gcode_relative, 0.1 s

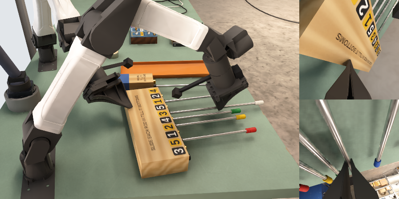R 564 -203 827, 50 12 -86, 5 98 17, 7. L 301 -171 859, 38 -65 -66, 33 -57 75, 0. Camera 194 -795 1310, 21 80 -57, 97 -26 0

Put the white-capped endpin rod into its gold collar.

T1 G91 G1 X12.9 Y-0.2 Z2.6 A0.4 B-1.0 C-0.2 S0.0
